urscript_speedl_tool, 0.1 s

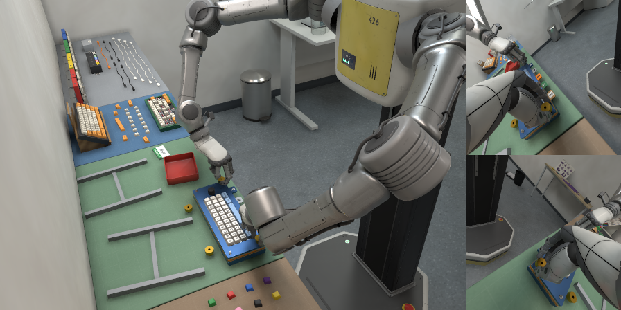R -90 797 1026, -1 100 0, 72 1 -70, 17, tips 16 33 134, 26 65 135, 7 66 136, -11 46 60. L 17 797 761, 1 100 -1, 27 -1 -96, 17, tips 16 -33 134, 26 -67 135, 7 -66 136, -11 -47 60. Base. Camera 854, -4 57 82, 100 7 0

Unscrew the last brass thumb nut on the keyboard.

speedl(in_tool([0.002, 0.005, 0.000, 0.01, 0.01, -2.07]), a=5) # right
rq_move(251) # right
set_thumb([0.000, 0.000, 0.000]) # right
set_index([-0.004, -0.011, -0.001]) # right
set_middle([0.000, 0.000, 0.000]) # right
set_ring([0.000, 0.000, 0.000]) # right
speedl(in_tool([-0.002, -0.004, 0.000, -0.01, -0.01, -2.09]), a=5) # left
rq_move(250) # left
set_thumb([0.000, 0.000, 0.000]) # left
set_index([0.000, 0.000, 0.000]) # left
set_middle([0.000, 0.000, 0.000]) # left
set_ring([0.000, 0.000, 0.000]) # left
set_base([0.000, 0.000, 0.00])
